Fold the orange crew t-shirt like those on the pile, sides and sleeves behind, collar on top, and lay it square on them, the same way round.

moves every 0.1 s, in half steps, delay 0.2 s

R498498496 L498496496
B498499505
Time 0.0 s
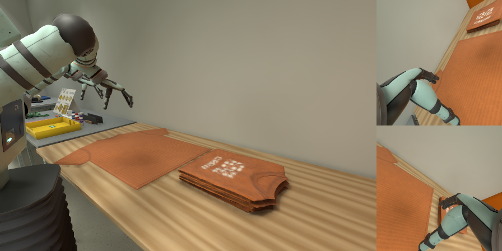C516 R425533455500600500591500541080t513490603i518589604m503590605e433477377 L364532528500600500409500459081t513510603i518411604m503411605e278523512

R500496498 B494498517
L496496496 B490497532
B485495546
B481493557
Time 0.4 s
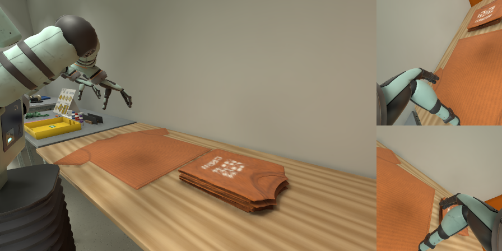C516 R422533457499600500590501545080t513490603i518589604m503590605e433477378 L358532528500600500410500455081t513510603i518411604m503411605e274523510

R494496494 B478491564
B477491567
B478492566
B480492561
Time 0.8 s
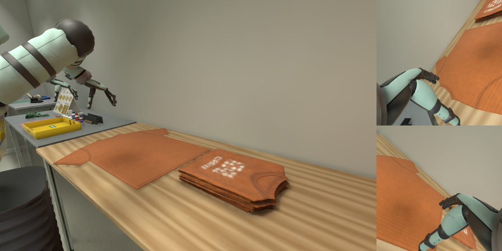C516 R401532464500600500580500560080t513490603i518589604m503590605e427477388 L325532523500600500420500440081t513510603i518411604m503411605e249523491

B483493552
B487495539
B492497524
hold
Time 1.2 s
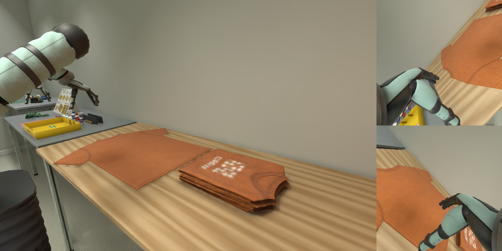C516 R382532468500600500568500573080t513490603i518589604m503590605e420477398 L297532512500600500432500427081t513510603i518411604m503411605e226523467

hold
hold
hold
hold
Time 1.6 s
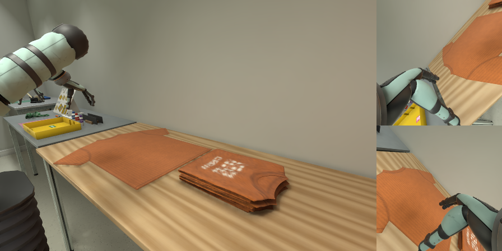C516 R379533469500600500566500575080t513490603i518589604m503590605e418477400 L293532510500600500434500425081t513510603i518411604m503411605e221523461

hold
R498498496500500502500
R496504496499502510500
R488512495499506520500e512508497
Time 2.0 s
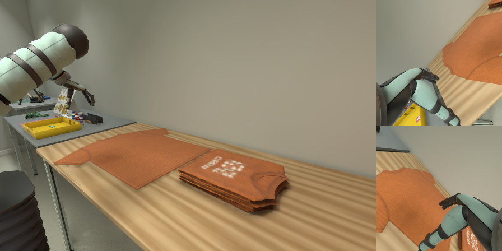C516 R379532468500600500566500575080t513490603i518589604m503590605e418477400 L293532510500600500434500425081t513510603i518411604m503411605e221523460

R479518491498508534500e516514497
R469520486497512548500e528524494
R461520484496520562500e535532492
R451514483493528576500e541538489
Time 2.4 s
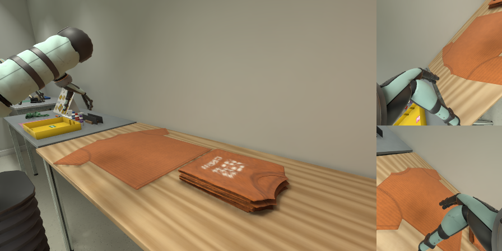C516 R374536467480598499569515571080t513490603i518589604m503590605e421479400 L293532510500600500434500425081t513510603i518411604m503411605e221523461

R445502483488536589500e545542483
R445486483482546601500e550548477
R453464489475558613500e554560473
R468442498466566624500e556562463
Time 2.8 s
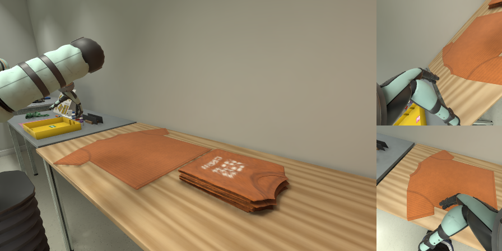C516 R361538464428569504561560552080t513490603i518589604m503590605e429487397 L293532510500600500434500425081t513510603i518411604m503411605e221523461

R495428510456574631500e555566457
R531420524443578637500e551572455
R570424534435582644500e545574451
R610442539429584648500e544576441
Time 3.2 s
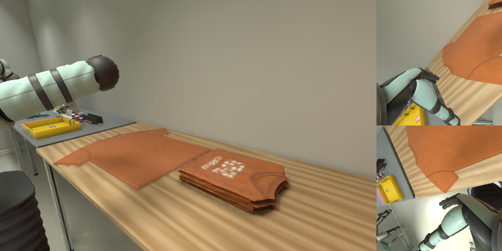C516 R356522467410492544495600508080t513490603i518589604m503590605e441499389 L293532510500600500434500425081t513510603i518411604m503411605e221523461

R646470537426582652500
R673508527426582654500
R684548510428582650500
R681584485433582644500
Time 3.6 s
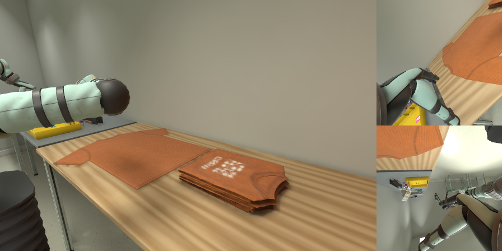C516 R385512478489471595407536500080t513490603i518589604m503590605e450513377 L293532510500600500434500425081t513510603i518411604m503411605e221523460

R669612459437584638500
R648628433444586629500e508540430
R622634413449586613500
R595632398454582597500
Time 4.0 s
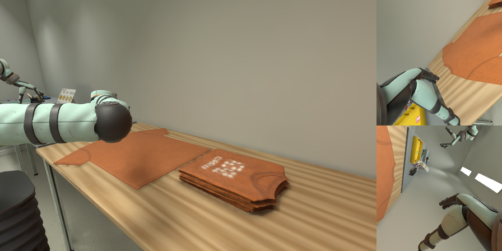C516 R426535473543544579436453561080t513490603i518589604m503590605e455526360 L293532510500600500434500425081t513510603i518411604m503411605e221523460

R569622388457578583500
R549606387462574570500
R531586394465564554500e495512458
R520568405469554542500e494512466
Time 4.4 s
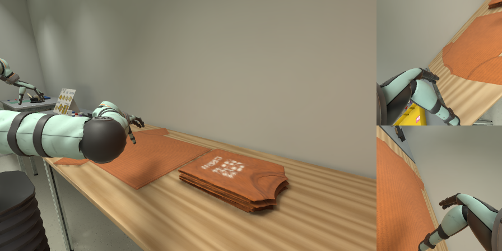C516 R444565449527591532519462591080t513490603i518589604m503590605e455531346 L293532510500600500434500425081t513510603i518411604m503411605e221523460

R509554418474546532500e496506474
R504538436479534523500e497502482
R503522456485522513500e499502490
R502510476492512507500e500502496
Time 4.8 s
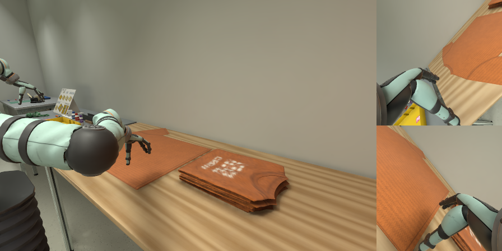C516 R447580429505600506559492580080t513490603i518589604m503590605e454533337 L293532510500600500434500425081t513510603i518411604m503411605e221523460

R501500490
hold
hold
hold
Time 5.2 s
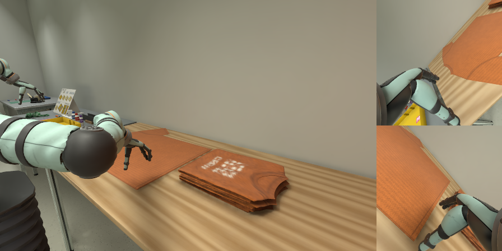C516 R448582425500600500565500576080t513490603i518589604m503590605e454533335 L293532510500600500434500425081t513510603i518411604m503411605e221523461

hold
hold
R498496498
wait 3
L500500498
L504506500498498500500
L510518503498496500500e507508510
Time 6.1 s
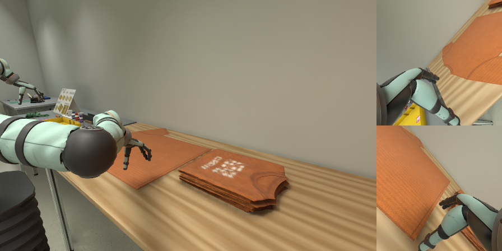C516 R447582425500600500565500576080t513490603i518589604m503590605e454533335 L293532510500600500434500425081t513510603i518411604m503411605e221523461

L518532505496494500500e511516517
L528542506494494500500e515522523
Re500502502 L536552506494492500500e518528527
L544560505494492500500e524530530
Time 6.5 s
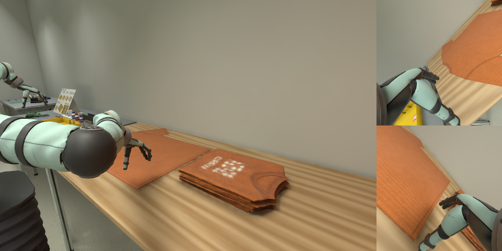C516 R447582425500600500565500576080t513490603i518589604m503590605e454533335 L296538511500600497436498423081t513510603i518411604m503411605e222525462

L552564499496494500500e530530534
L561570492496494500500e534536536
L567570488498496500500e538534538
L573564483e544526541
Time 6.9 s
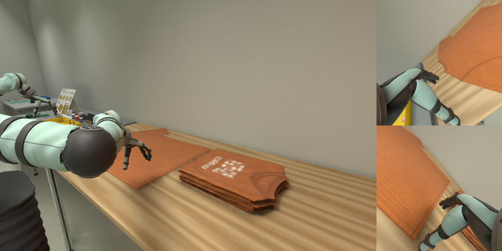C516 R447582425500600500565500576080t513490603i518589604m503590605e454533335 L307553512499600492441493420081t513510603i518411604m503410605e227531469

L576562475e548526541
L574556469502502498500e548522539
L570550464504504498500e546520537
L565544462506506498500e548514535
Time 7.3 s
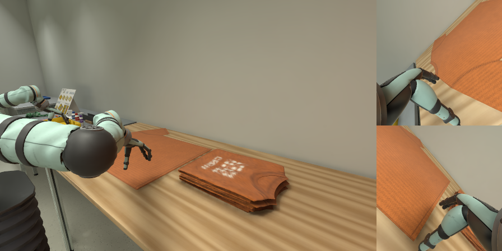C516 R447582425500600500565500576080t513490603i518589604m503590605e454533335 L323568508498600492442492419081t513510603i518411604m503410605e237537478

L557536461506508498500e544508531
L548530465506508496500e540502527
L540524466506506496500e535498524
L530518470504506496500e529498518
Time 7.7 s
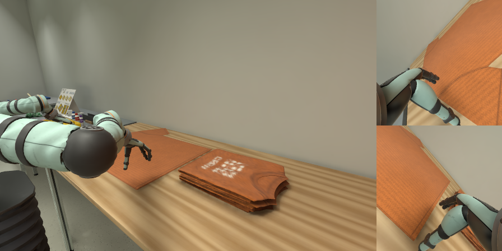C516 R447582425500600500565500576080t513490603i518589604m503590605e454533335 L337578501498600496438496422081t513510603i518411604m503410605e247539486

L521512477504506496500e521494513
R498496498 L513506485e515496509
L507502490e510500505
hold
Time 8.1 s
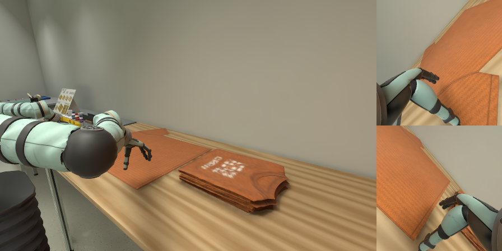C516 R447582425500600500565500576080t513490603i518589604m503590605e454533335 L343582496500600500435500424081t513510603i518411604m503410605e253538490

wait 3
L498496498
L498494496
hold
L498496498
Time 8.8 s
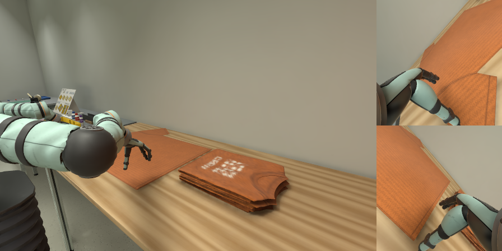C516 R447582425500600500565500576080t513490603i518589604m503590605e454533335 L344582495500600500435500424081t513510603i518411604m503410605e254538491

hold
hold
R498508498t500503501i500497501m500497500 L492508496t500497501i500503501m500503500
R498522496t500507501i500493501m500492500 L487520489t500493501i500507501m500508500
R496530496t500512501i500489501m500488500 L483530483t500488501i500511501m500512500
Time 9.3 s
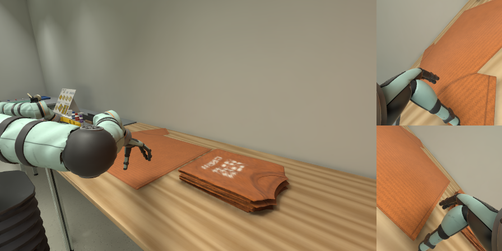C516 R447582425500600500565500576080t513490603i518589604m503590605e454533335 L344582495500600500435500424081t513510603i518411604m503410605e254537491

R496536496t500505501i500496501m500498500 L479536479t500495501i500504501m500502500
R498538498t500519501i500488501m500494500 L477538479t500481501i500512501m500506500
R498538496t500502500i500497500 L479536479t500498500i500503500
R498534496t500506499i500492499m500490500 L479534479t500494499i500507499m500510500
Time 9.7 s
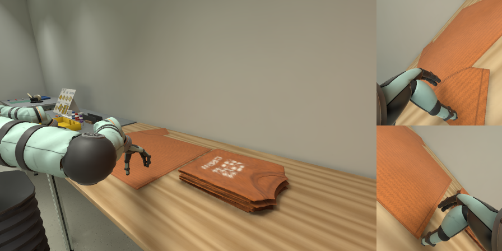C516 R447589424500600500565500576068t513499605i518580606m503580605e453537335 L340589492500600500435500424068t513501605i518420606m503420605e251540488

R498532498t500498499i500496499m500495500 L481534481t500498499i500504499m500505500
R498526498t500500499i500499499m500495500 L485528485t500500499i500501499m500505500
R498522498t500502500i500499500m500499500 L489522487t500499500i500501500m500501500
R498516498t501520498i500488499m500493499 L493514492t501482498i500512499m500508499
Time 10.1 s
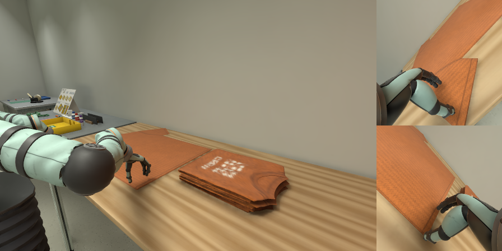C516 R447597424500600500565500576054t513506605i518572606m504573605e452542335 L336597488500600500435500424053t513493605i518428606m504427605e247544485

R498510498t500502500i500498500m500498500 L496510496t500498500i500502500m500502500
Rt500508500i500495500m500496500 Lt500490499i500507500m500505500
Rt499493500i500505500m500501500 L498498498t499508500i500495500m500498500
Rm500501500
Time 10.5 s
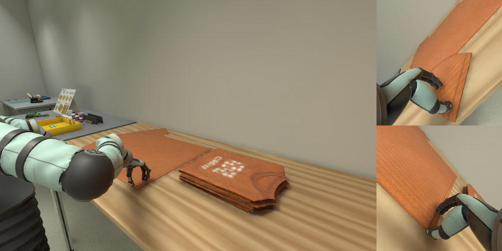C516 R447602424500600500565500576038t513516604i518565605m504569605e451545335 L334602486500600500435500424038t513484604i518435605m504432605e246546483

hold
Rt500497500 Lt500503500
R500498500 L498500498
R502504502 L498504498
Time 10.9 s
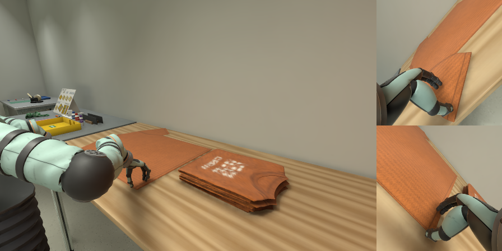C516 R447602424500600500565500576046t512510604i518569605m504569605e451545335 L334602486500600500435500424047t512490604i518431605m504430605e246547483

R502510504 L500510498
R502510504 L500510500
R502506502 L498506498
R500504500 L498504498
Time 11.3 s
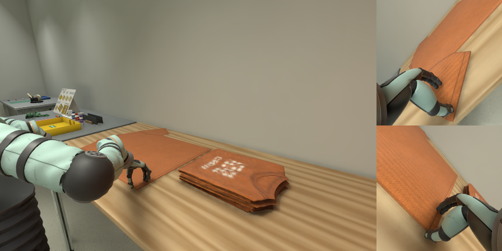C516 R447603424500600500565500576048t512509604i518569605m504570605e451546335 L334603486500600500435500424048t512491604i518430605m504430605e246548482

R498504498 L500504498
hold
Rm500501501
Lm500500501
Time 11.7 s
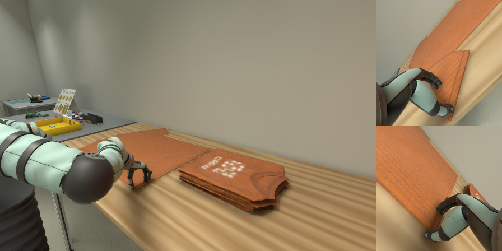C516 R447604425500600501565499576048t512509604i518570605m504569605e450547336 L334604486500600500435500424049t512491604i518430605m504430605e246549482

Lt501500500
Rt500502500i500498500m500499501 Lt501498500i500502500m500502500
R500502500t500507500i500496500 L500502500t501491500i500505500
R502502502t500502500i500498500m500498500 L502502502t502481498i500512499m500506499
R502502502t500506500i500496500m500498500 Lt503467492i500521496m500511498
R502502500t501519496i500487498m500494499 L502502502t504460484i499527492m500516497
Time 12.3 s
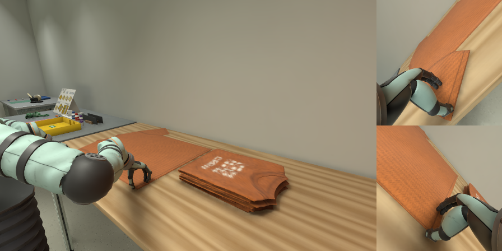C516 R447604425501600501565499576043t513512605i518568605m503568605e450547336 L334604486500600500435500424044t513488604i518432605m503431605e246549482

R502500500t503533490i500478495m500489498 L502500502t503473488i499521493m500513497
R502500500t505539482i499472491m500485496 L502498502t501488495i500511497m500509499
R502500500t503526488i499480493m500487497 Lt501496499i501506499m500502501
R502498500t501510496i500489497m500492499 L502496500t499509503i501499501m500497502
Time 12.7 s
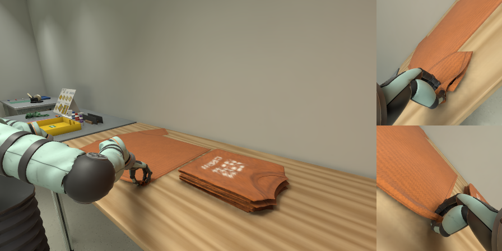C516 R448605426500600501565499576008t514535600i518552602m503559603e451547336 L335605487500600500435500424001t514461598i516449602m503447602e247549482

R500498502t501504500i501492499m500497501 L502498502t498518505i500493502m500494502
R502498502t500501501i501494499m500499501 L502498502t498517505i500494502m500496502
R502498502t500497502i500497500m500501502 L502498502i500494502m500497502
R502500502t499492504i500501501 L502500502t500503502i500499502m500500502
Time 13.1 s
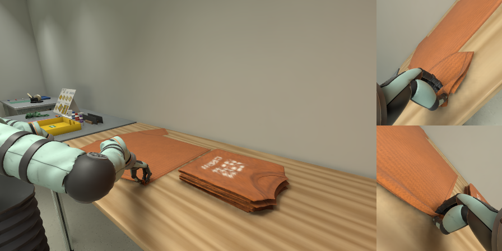C516 R449605426500600500565500576000t514538599i518550603m503552603e451547337 L335605487500600500435500424014t513472602i518447604m503445604e247549482

R502500502t499488504i500504502m500502502 L502500502t500495500i500501500m500500501
R502500502t499492503i500503502m500501502 L502502502t501483495i500509497m500504498
R502500502t500501500i500502501m500501501 L502502504t503470487i499518493m500509496
R504500502t501510498i500497499m500499500 L502502504t505466481i499522490m500512495
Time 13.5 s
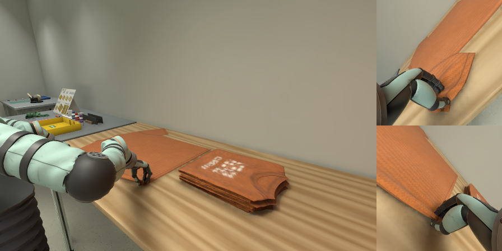C516 R449604427500600501565500576010t513529604i518550604m503552604e451547337 L336604488500600500435500424018t513475604i517445605m503444605e247549483

R504502502t502519493i500491496m500496498 L504498502t505473483i499519491m500510496
R502500502t503525488i499486494m500493497 Lt505472482i499520490
R502500502t505532480i499480490m501490496 L502498500i498521490m501507497
R502500502t505532479i499479489 L502498502t504472481i497522489m501507497
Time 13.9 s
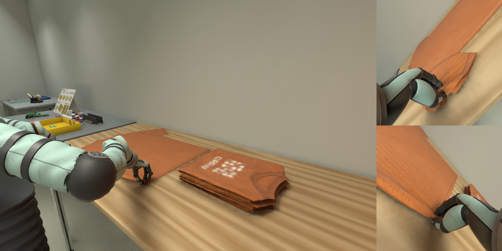C516 R450605428500600500565500576001t513535603i518547603m503550603e451547338 L337605489500600500435500424000t514462601i519451603m503453602e248550483

R502498502i500478488m501491496 L502498502t504471481i498523489m501508497
R502500502t506533478m500491496 L502500502i498524488
R502500500i499477488m500490496 Lm501509497
Lt505470480i499525487
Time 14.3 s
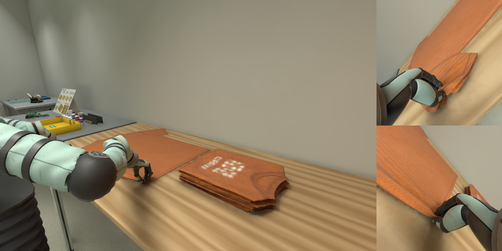C516 R450605429500600500565500576000t513536602i517548604m505547603e451547338 L337604489500600500435500424000t513461601i518450604m503453602e248550483

Ri499476487 Li498525487m500509496
Rt505534477m499490495 Lt505469479
Ri498476487 L500500500i498526487m500509495
Rm499489495 Lm501509495
Li498526486
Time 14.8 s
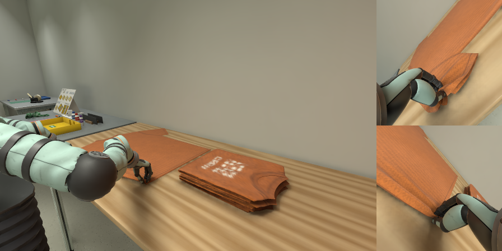C516 R451604429500600501565500576000t513536602i518548604m505547603e451547339 L337604489500600500435500424000t513461601i518450604m503454603e248550483

Rt506534477i498475487 Lt505468478i498526486m501510495
Ri498475486
hold
Rt506535476m502489494
hold
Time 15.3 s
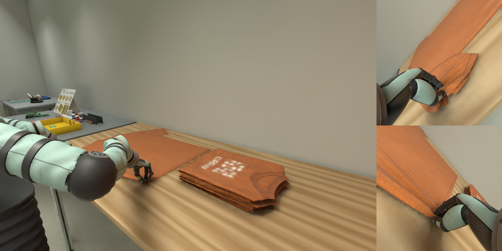C516 R451604429500600501565500576000t513536603i518547604m502546604e451547339 L337604490500600500435500424000t514462602i518451605m504454603e249550483

Ri498474486
hold
hold
Ri498474485m503490495
Rt506536476
hold
hold
Rt506536475
Ri498473485
hold
Rm503490494
Ri498473484
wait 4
R500494500 L502480500
R500486500 L504458502
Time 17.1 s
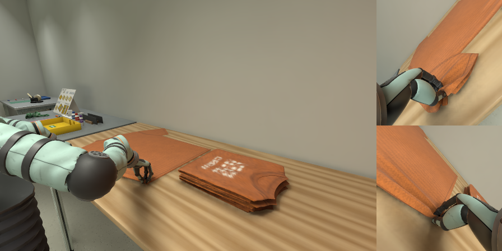C516 R451604429500600501565499576000t514537603i518547605m501544603e451547339 L337604490500600500435500424000t514462602i518451605m504454603e249550483

R502480500 L506448506
R502478500 L509446511i498527485
R504478502 L513448513
R506480504 L515452517
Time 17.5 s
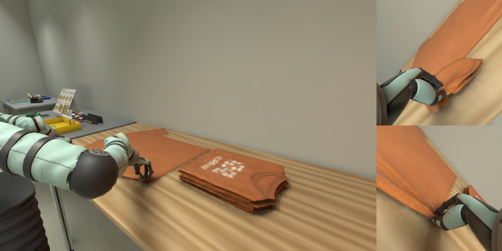C516 R451602429500600500565500576000t514537603i518547605m501544603e451546339 L338597491500600500435500424000t514462602i518451605m504454603e249545485

R506480506 L519454523
R505482508 L522456525
R509482509 L526458530
R509482511 L530460532
